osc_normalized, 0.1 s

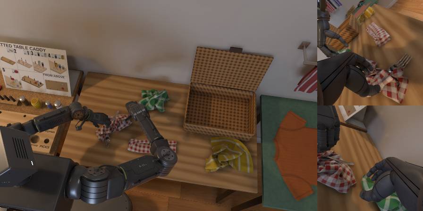R 538 -198 110, -1 0 -100, 82 58 0, 35, tips 12 15 105, 17 63 106, 0 63 106, -11 63 102, -23 65 91. L 451 -52 73, 0 0 -100, -18 98 0, 36, tips 13 -16 104, 18 -63 105, 3 -64 105, -10 -64 102, -23 -66 92. Base. Camera -51 -435 1420, 45 6 -89, 15 -99 1

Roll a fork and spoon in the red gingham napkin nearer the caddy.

[0.000, 0.000, 0.000, 0.000, 0.000, 0.000, 0.12, 0.000, 0.000, 0.000, 0.000, 0.000, 0.000, 0.000, 0.000, 0.000, 0.000, 0.000, 0.000, 0.000, 0.000, 0.000, -0.014, -0.015, -0.032, 0.000, 0.000, 0.000, 0.11, 0.000, 0.000, 0.000, 0.000, 0.000, 0.000, 0.000, 0.000, 0.000, 0.000, 0.000, 0.000, 0.000, 0.000, 0.000, 0.000, 0.000, 0.000]
